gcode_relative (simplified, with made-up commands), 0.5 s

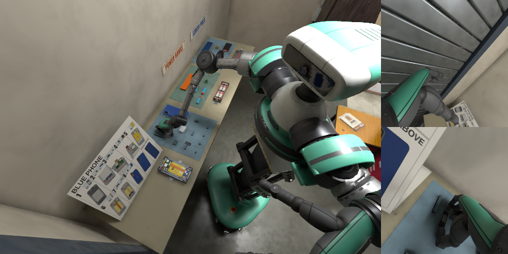R 502 -296 -3, 4 -2 -100, 80 -60 4, 29, tips 16 17 107, 16 78 108, 6 44 75, -10 40 66, -21 39 59. L 332 321 686, 73 -55 -40, -61 -79 -4, 96, tips 15 12 123, 21 -106 124, 4 -106 125, -13 -107 122, -28 -104 102. Base. Camera 431 342 1000, -8 -55 -83, -98 17 -2

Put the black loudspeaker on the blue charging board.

T1 G91 G1 X0.0 Y0.0 Z0.0 A0.0 B0.0 C0.0 S9.2
T1 M100 (thumb) 0.5 5.5 -0.9
T1 M100 (index) 0.8 -6.0 -1.2
T1 M100 (middle) 0.0 0.0 -3.1
T1 M100 (ring) 0.0 0.0 -3.2
T1 M100 (little) 0.5 0.0 -3.2
